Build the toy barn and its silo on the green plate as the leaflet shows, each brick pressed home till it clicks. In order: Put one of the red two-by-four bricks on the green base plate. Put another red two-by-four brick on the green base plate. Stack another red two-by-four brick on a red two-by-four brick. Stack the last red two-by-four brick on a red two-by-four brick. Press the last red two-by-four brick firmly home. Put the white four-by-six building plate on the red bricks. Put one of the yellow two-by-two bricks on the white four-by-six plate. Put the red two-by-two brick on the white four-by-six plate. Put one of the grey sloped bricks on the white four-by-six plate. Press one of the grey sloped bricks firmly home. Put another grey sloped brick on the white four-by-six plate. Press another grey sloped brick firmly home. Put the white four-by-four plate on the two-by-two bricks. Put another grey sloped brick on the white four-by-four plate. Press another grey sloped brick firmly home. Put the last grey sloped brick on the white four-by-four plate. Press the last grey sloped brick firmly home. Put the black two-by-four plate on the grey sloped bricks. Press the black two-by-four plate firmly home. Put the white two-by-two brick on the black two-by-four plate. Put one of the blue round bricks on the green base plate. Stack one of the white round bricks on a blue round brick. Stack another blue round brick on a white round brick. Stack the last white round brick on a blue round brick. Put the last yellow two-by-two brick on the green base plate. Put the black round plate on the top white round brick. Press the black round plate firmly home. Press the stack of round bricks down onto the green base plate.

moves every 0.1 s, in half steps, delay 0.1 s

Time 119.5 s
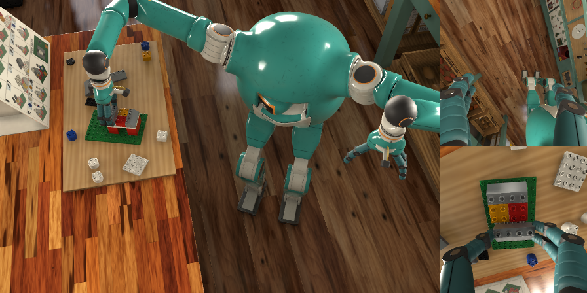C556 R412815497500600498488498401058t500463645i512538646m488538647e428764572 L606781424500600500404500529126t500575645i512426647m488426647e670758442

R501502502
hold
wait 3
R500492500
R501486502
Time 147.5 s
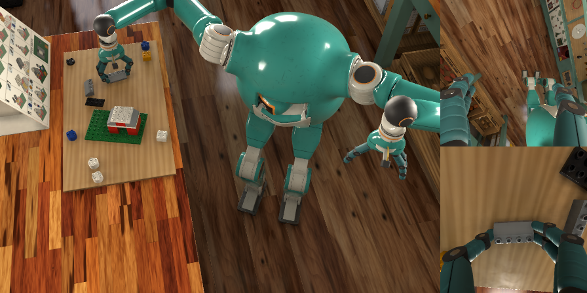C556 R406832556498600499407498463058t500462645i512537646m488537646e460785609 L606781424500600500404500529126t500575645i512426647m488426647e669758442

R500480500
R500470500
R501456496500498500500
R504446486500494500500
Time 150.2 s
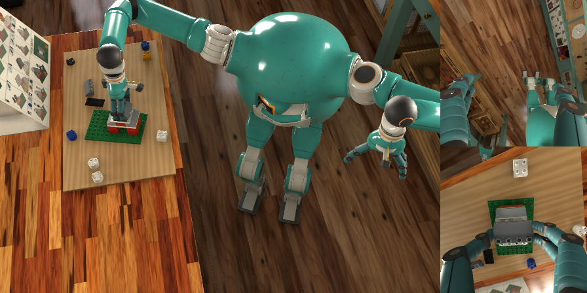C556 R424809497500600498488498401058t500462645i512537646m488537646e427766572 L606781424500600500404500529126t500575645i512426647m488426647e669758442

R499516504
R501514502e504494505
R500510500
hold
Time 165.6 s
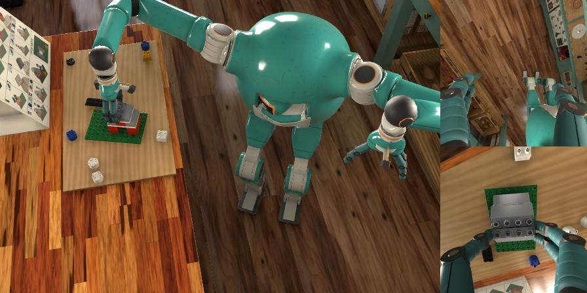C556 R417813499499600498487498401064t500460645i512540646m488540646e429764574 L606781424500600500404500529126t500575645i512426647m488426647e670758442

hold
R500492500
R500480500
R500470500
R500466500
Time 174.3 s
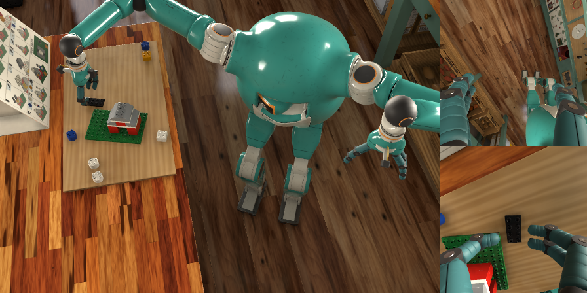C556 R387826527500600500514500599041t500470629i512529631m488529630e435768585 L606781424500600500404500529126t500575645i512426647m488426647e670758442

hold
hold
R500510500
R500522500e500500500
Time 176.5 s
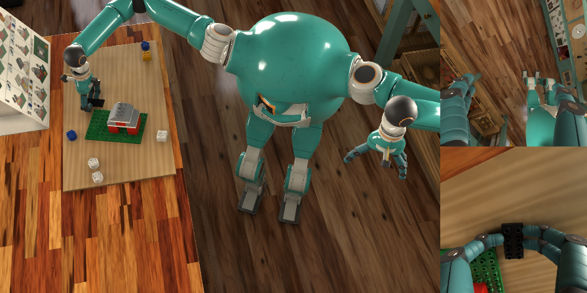C556 R387836526500600500513500599026t500477628i512520630m488520630e434770585 L606781424500600500404500529126t500575645i512426647m488426647e670758442

R500480500i500494499m500494499
R500472500
R499466498500498500500
R506456494500490500500e502486499
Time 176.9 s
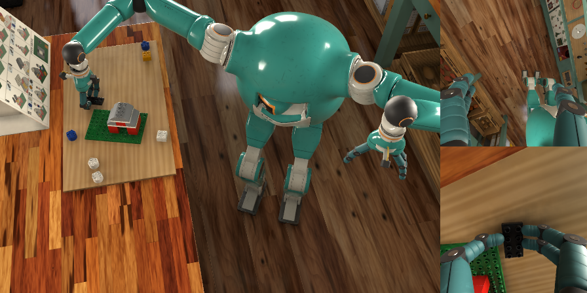C556 R387832526500600500513500599025t500477629i512519631m488519631e434769585 L606781424500600500404500529126t500575645i512426647m488426647e670758442

R514448485500480500500e502486499
R531444471500458500500e498488494
R545444457500438500500e495490489
R553446448502426499500
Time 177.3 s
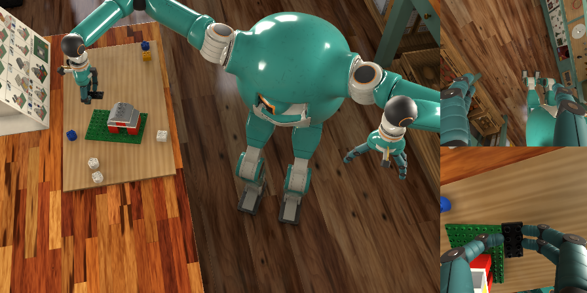C556 R391822523500600500497500600025t500477629i512519631m488519631e435767584 L606781424500600500404500529126t500575645i512426647m488426647e669758442

R556450445502420499500
R558458444499420498500
R557462447499420498500
R557466447500420500500
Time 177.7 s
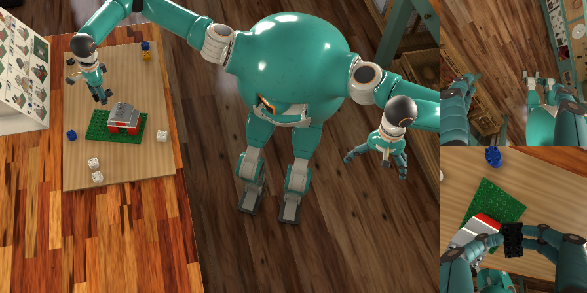C556 R403811512499600501443499582025t500477629i512519631m488519631e432766580 L606781424500600500404500529126t500575645i512426647m488426647e669758442

R557470447500422500500e482488464
R552478450500428500500
R544486459502438499500
R534500468500452500500
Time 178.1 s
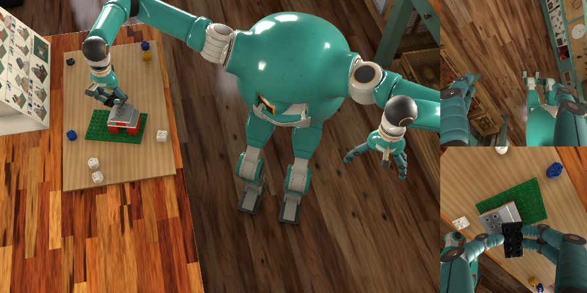C556 R415804501498600500407498538025t500477629i512519631m488519631e428764573 L606781424500600500404500529126t500575645i512426647m488426647e670758442

R524510476500466500500
R513518488499482498500
R505520496
R500514500
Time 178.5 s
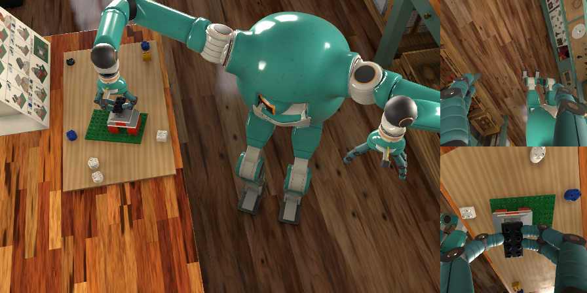C556 R420806496498600501401498511025t500477629i512519631m488519631e426764569 L606781424500600500404500529126t500575645i512426647m488426647e670758442

R498508501
hold
hold
hold
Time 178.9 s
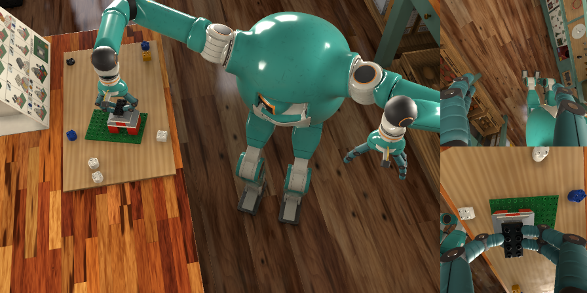C556 R420808496499600500401499511025t500477629i512519631m488519631e427764569 L606781424500600500404500529126t500575645i512426647m488426647e670758442

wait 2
R501504502500500506500
R501510502500498513500
R499514503
R499514503
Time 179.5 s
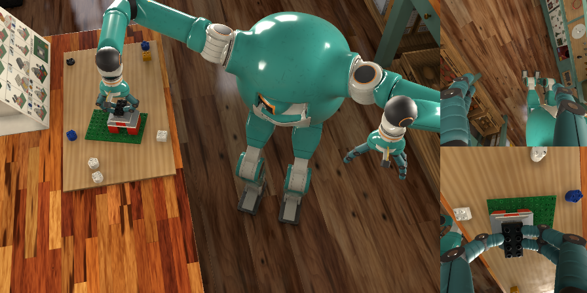C556 R420809496493600500401493511025t500477629i512519631m488519631e427764570 L606781424500600500404500529126t500575645i512426647m488426647e670758442

R500510500
R500506500
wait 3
Rt500503499i500497499m500497499
Rt500501500i500499500m500499500
Rt500498500i500502500m500502500
Rt500497500i500503500m500503500
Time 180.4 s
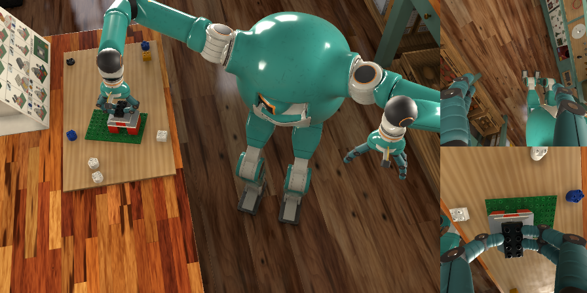C556 R420811496493600500401493511025t500477629i512519631m488519631e427764570 L606781424500600500404500529126t500575645i512426647m488426647e670758442

Rt500495500i500505500m500505500
Rt500494500i500508500m500507500
Rt500497500i500506500
Rt500499500i500503500
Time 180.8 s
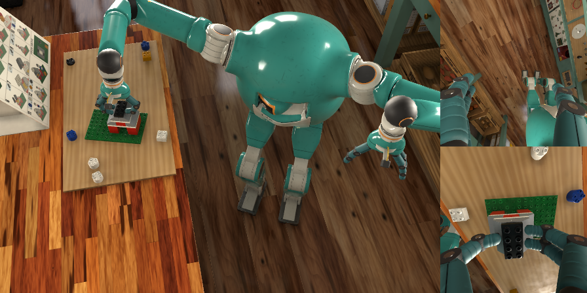C556 R420811496493600500401493511037t500471629i512525631m488525631e427764570 L606781424500600500404500529126t500575645i512426647m488426647e670758442

Rm500501500
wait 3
R500494500
R500486500
R500482500
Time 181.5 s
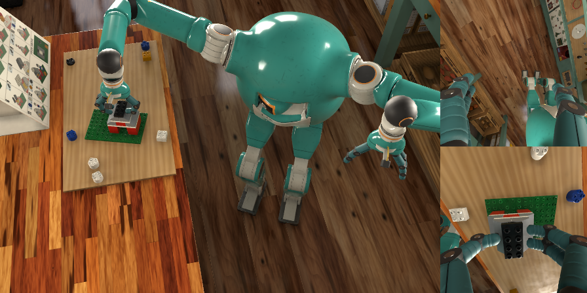C556 R420811496493600500401493511039t500471629i512527631m488527631e427764570 L606781424500600500404500529126t500575645i512426647m488426647e670758442

R500484500t500505501i500495500m500496500
R500490500m500495500
R501496502t500505500i500494500m500495500
R501500504499500498500i500494500m500495500
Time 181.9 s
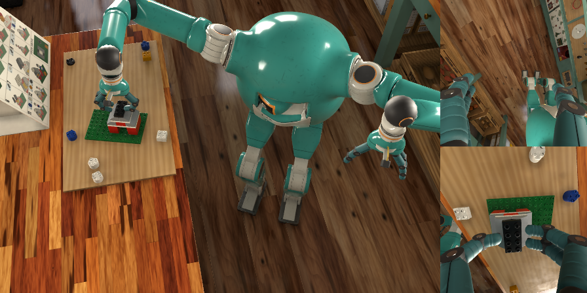C556 R420808496493600500401493511033t500475630i512524631m488525631e427764570 L606781424500600500404500529126t500575645i512426647m488426647e670758442

R502500506501500496500t500502500i500494500m500495500
R502500506500502494500t500502500i500494500m500495500
R502502506500502494500t500503500i500494500m500495500
R500502508500500494500t500504500i500494500m500495500
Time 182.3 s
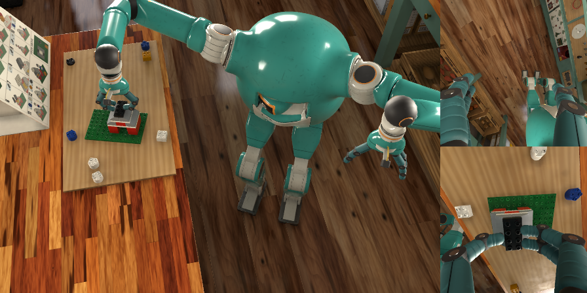C556 R420807497496600500401496511023t500478630i512517631m488519631e427765571 L606781424500600500404500529126t500575645i512426647m488426647e670758442

R500500506501500496500t500504500i500494500m500495500
R501500504499500496500t500504500m500495500
Rt500504500m500495500
R501500502t500505500
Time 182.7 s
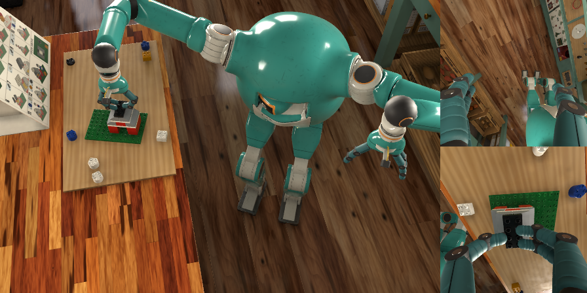C556 R420808498500600500401500511013t500482630i512511631m488513631e427765572 L606781424500600500404500529126t500575645i512426647m488426647e670758442

Rt500505500
R500504500t500505500
R500508500t500502498i500497499m500497499
R500514500t500502500i500500499m500499500
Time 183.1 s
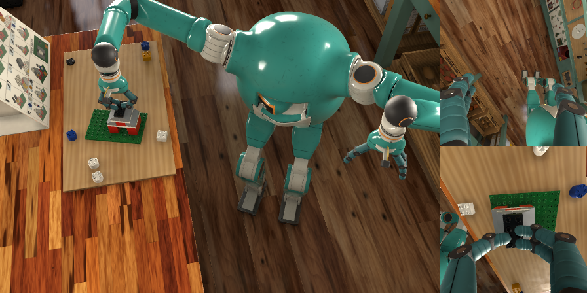C556 R421808499500600500401500511005t500488630i512510631m488510631e428766572 L606781424500600500404500529126t500575645i512426647m488426647e670758442

R500516500t500501500m500501500
R501520502i500501501e503494503
R501524502i500501501
R499526503i500501502m500502502
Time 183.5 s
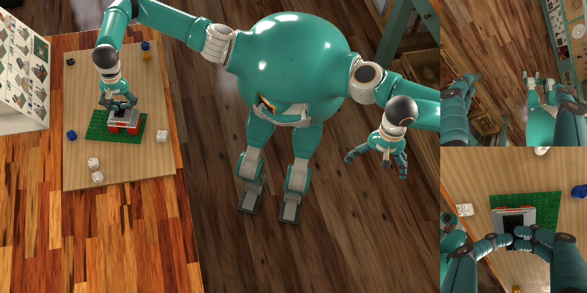C556 R421810499499600499401500511001t500490628i512509629m488508629e428765573 L606781424500600500404500529126t500575645i512426647m488426647e670758442

R498524501t500500501i500500501m500501501
Rt500502500i500499501m500499501
Rt500505499i500497500m500497500
Rt500506498i500496500m500495500
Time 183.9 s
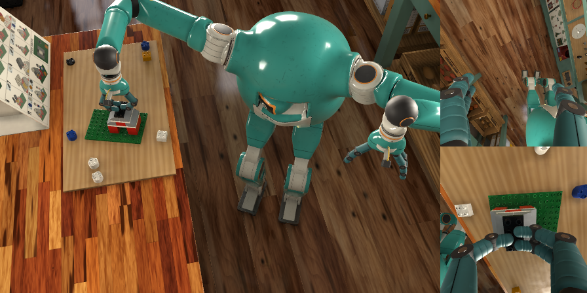C556 R421811499499600499401499511000t500491627i512508628m488508627e428765573 L606782424500600500404500529126t500575645i512426647m488426647e670758442

R501520502t500504499m500497500
Rt500500501i500499502m500499502
R503508501t500498502i500501503m500501503
R501498502t500497503i500502504m500502504
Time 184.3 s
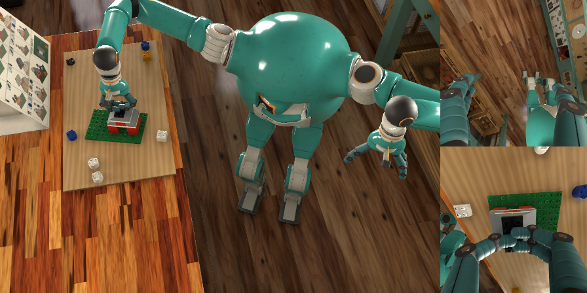C556 R420811498499600499401499511000t500496625i512505626m488505626e428765573 L606781424500600500404500529126t500575645i512426647m488426647e670758442

R501482502t500497503i500503504m500503504
R501466502t500497502
R500464500t500496502i500504502m500503502
R500474500
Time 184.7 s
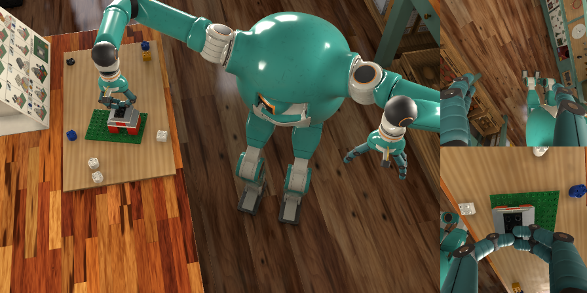C556 R421806499500600499401500511000t500492628i512507630m488507630e428765572 L606781424500600500404500529126t500575645i512426647m488426647e670758442

R500486500
Rm500501500
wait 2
Rt500497503i500502503m500503503
Rt500484513i500515512m500516512
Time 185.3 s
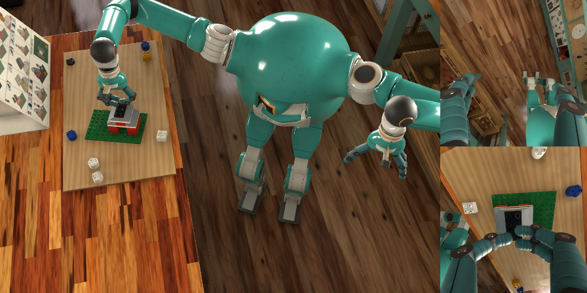C556 R421803499500600500401500511003t500489629i512510631m488509631e427765571 L606781424500600500404500529126t500575645i512426647m488426647e670758442

Rt500462519i500539518m500539518
Rt500448513i500553513m500553513
Rt500455504i500548504m500548504
Rm500529498
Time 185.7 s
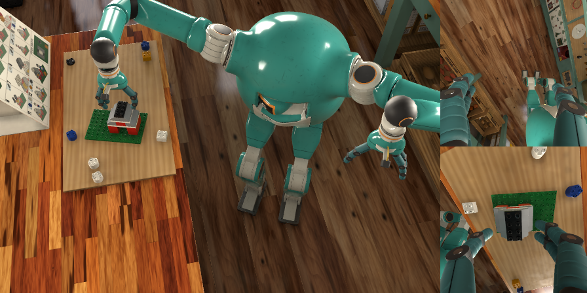C556 R421804499500600500401500511090t500446649i512553650m488553650e427765571 L606781424500600500404500529126t500575645i512426647m488426647e670758442

Rt500486497i500513497m500513497
hold
hold
Rt500499500m500499500
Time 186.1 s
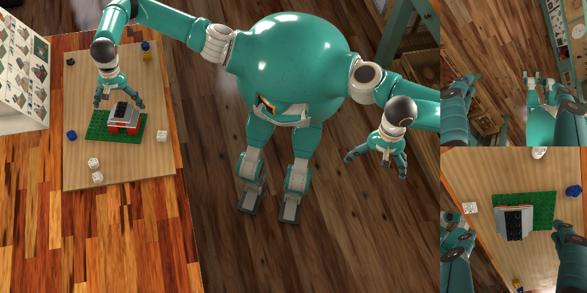C556 R421804499500600500401500511126t500426646i512573647m488573647e427765571 L606781424500600500404500529126t500575645i512426647m488426647e670758442

R503500497t500512500i500491500m500491500
R507498496i500488500m500488500
R513496494t500511500i500489500m500489500
R519496494t500507499i500490499m500489499
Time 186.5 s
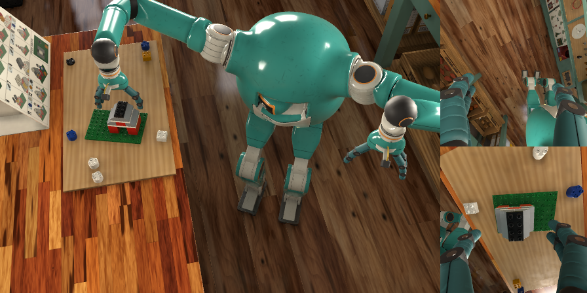C556 R422803498500600500401500511110t500437646i512564647m488563647e427764571 L606781424500600500404500529126t500575645i512426647m488426647e670758442

R529496491501500502500t500505500i500490500m500489500
R536496487t500505500i500489500m500488500
R543496482501498502500t500506500i500489500m500488500
R548496481t500507500i500489500m500488500
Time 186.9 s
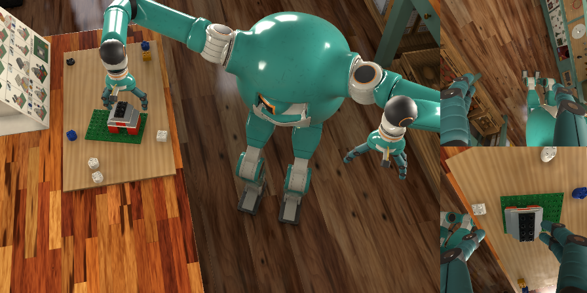C556 R427803496499600500401499511093t500442646i512553647m488552647e427764569 L606781424500600500404500529126t500575645i512426647m488426647e670758442

R553500481t500508500i500489500m500488500
R555504481501500502500t500508500i500488500m500488500
R553508481t500509500i500488500m500489500
R548512481501498502500t500509500i500494500m500495500
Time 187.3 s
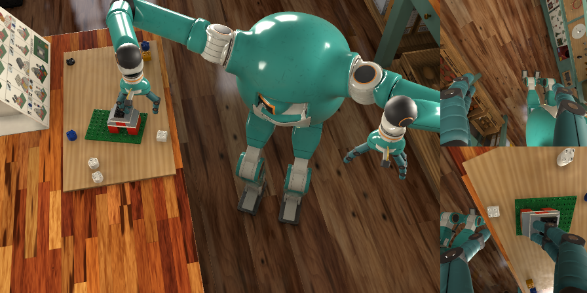C556 R440803492497600500401497510067t500452646i512538647m488536647e425762564 L606781424500600500404500529126t500575645i512426647m488426647e670758442

R541518485t500509500i500495500m500496500
R536524487t500511500i500496500
R528528489500500500500t500502499i500496499m500497499
R522530491t500511498i500489498m500490498
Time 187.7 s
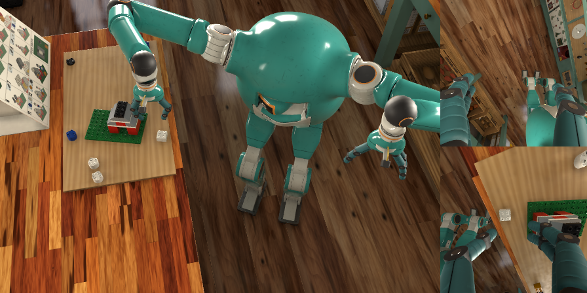C556 R448807489496600501401496510050t500464646i512531647m488531647e424760558 L606781424500600500404500529126t500575645i512426647m488426647e670758442

R517534495t500503500i500498500m500499500
R510534497t500513498i500492499m500493499
R504532499t500500501i500504501m500504501
R502528499
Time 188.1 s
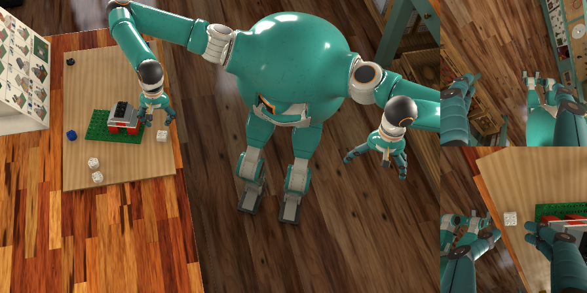C556 R451814488496600501401496510035t500473645i512525646m488525646e423760556 L606781424500600500404500529126t500575645i512426647m488426647e670758442

R503522501t500496501m500505501
R500516500i500503500
R500512500
R500508500e503492501
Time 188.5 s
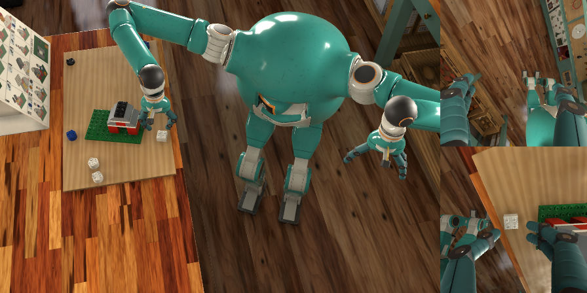C556 R451819488496600501401496510043t500469646i512529647m488529647e423760556 L606781424500600500404500529126t500575645i512426647m488426647e670758442

R500504500
R500502500
R499502498
hold
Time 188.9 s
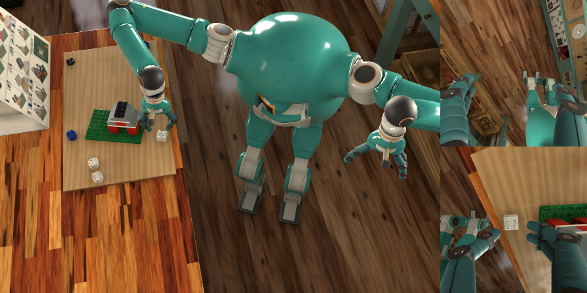C556 R452819488496600501401496510043t500469646i512530647m488530647e424759556 L606781424500600500404500529126t500575645i512426647m488426647e670758442

hold
hold
R503510501
R504522501
R504536499
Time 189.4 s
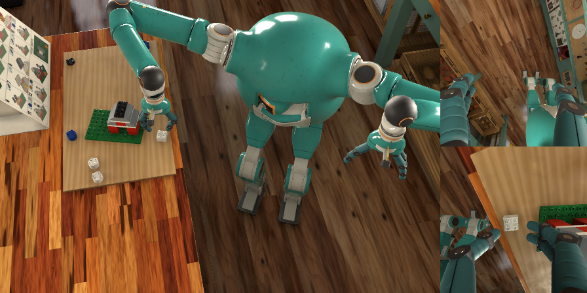C556 R452820488496600500401496510043t500469646i512530647m488530647e424759556 L606781424500600500404500529126t500575645i512426647m488426647e670758442

R504542499e497508490
R504536499
R502522499
R500514500
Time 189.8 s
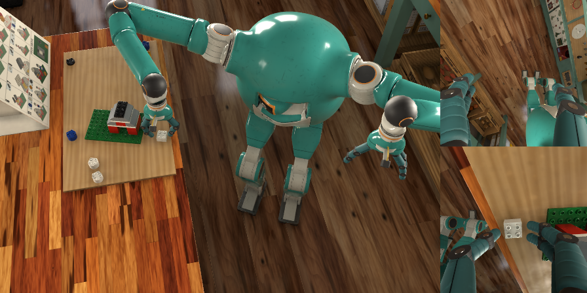C556 R452828487496600501401496509043t500469646i512530647m488530647e423760554 L606781424500600500404500529126t500575645i512426647m488426647e670758442

R500508500
hold
hold
Rt500505500i500496500m500496500
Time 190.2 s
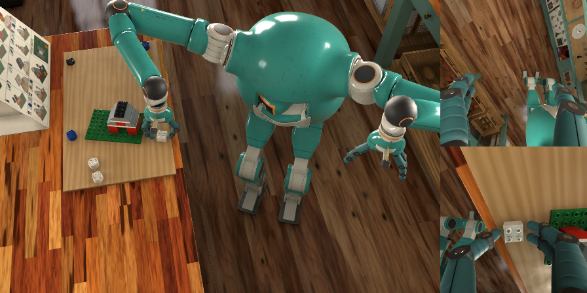C556 R452830487496600501401496509043t500469646i512530647m488530647e423760554 L606781424500600500404500529126t500575645i512426647m488426647e670758442

Rt500511500i500488500m500489500
Rt500507498i500494499m500494499
Rt500502500i500498500m500498500
Rt500505499i500497499m500497499
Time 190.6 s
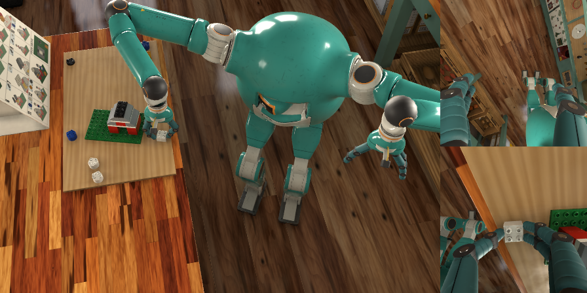C556 R453830487496600501401496510030t500476645i512523646m488523646e423760554 L606781424500600500404500529126t500575645i512426647m488426647e670758442

Rt500516495i500488497m500488497
Rt500526489i500480493m500480493
Rt500527487i500477492m500477492
hold
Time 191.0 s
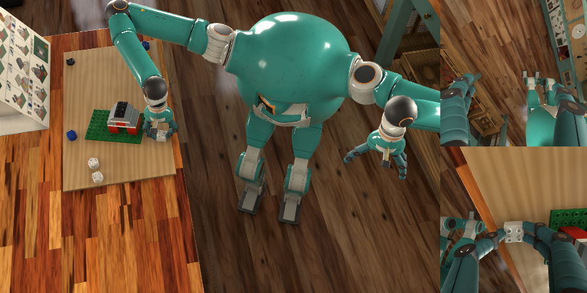C556 R452830487496600501401496510026t500479645i512522646m488522646e423760554 L606781424500600500404500529126t500575645i512426647m488426647e670758442

hold
R500496500
R500490500
R500478500
R500466500
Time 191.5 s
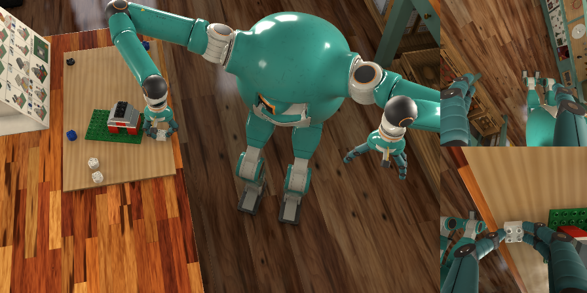C556 R452829487496600500401496510025t500479645i512522646m488522646e423760554 L606781424500600500404500529126t500575645i512426647m488426647e670758442

R494448502
R483432505
R459422515
R434420525
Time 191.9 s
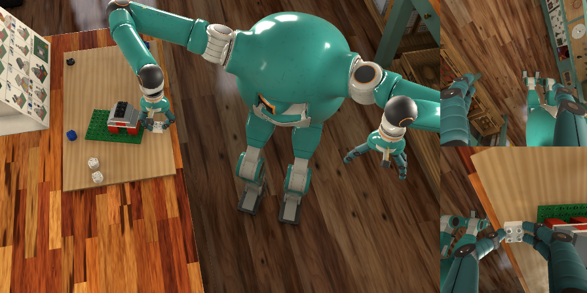C556 R450816488496600500401496510025t500479645i512522646m488522646e423761557 L606781424500600500404500529126t500575645i512426647m488426647e670758442

R415426531501502502500
R406436534e511508536
R412452534
R424468530502502499500
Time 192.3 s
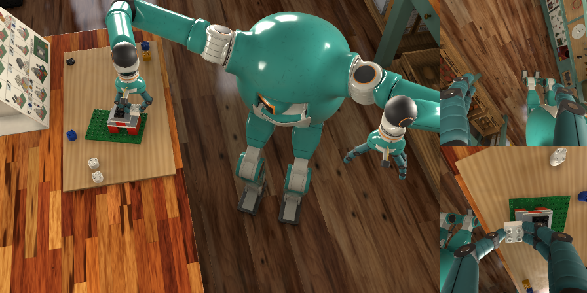C556 R432801495496600500401496511025t500479645i512522646m488522646e425764565 L606782424500600500404500529126t500575645i512426647m488426647e670758442

R441486520
R460500513
R481512506
R494518502
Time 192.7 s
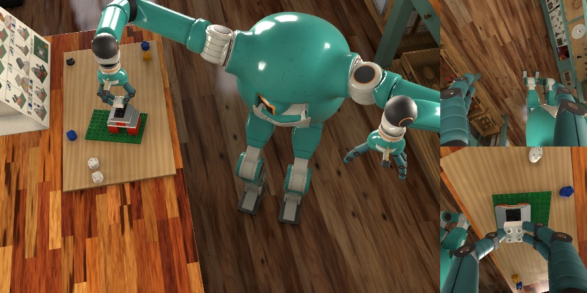C556 R421799499497600501401497511025t500479645i512522646m488522646e426766569 L606781424500600500404500529126t500575645i512426647m488426647e669758442

R500514500
R500506500
hold
R500502500
hold
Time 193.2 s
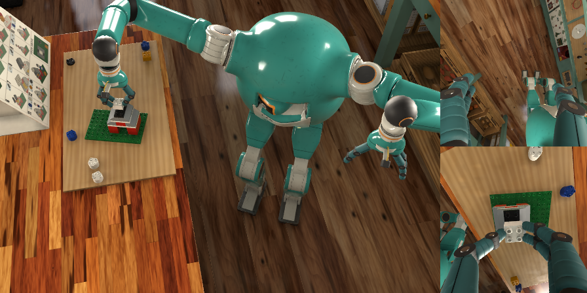C556 R420801499496600501401496511025t500479645i512522646m488522646e427766570 L606781424500600500404500529126t500575645i512426647m488426647e669758442

hold
hold
R502506499501500502500
R503512497501498504500
R503514497501498504500
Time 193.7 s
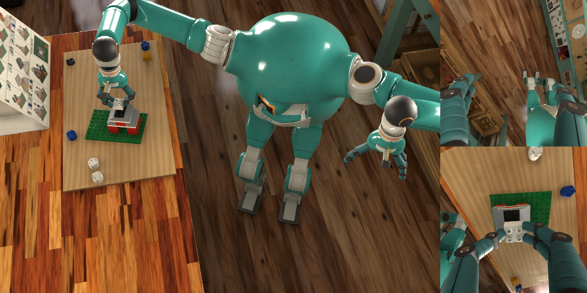C556 R420802499496600501401495511025t500479645i512522646m488522646e427766570 L606781424500600500404500529126t500575645i512426647m488426647e669758442

R502512499
R500508500
R500506500
hold
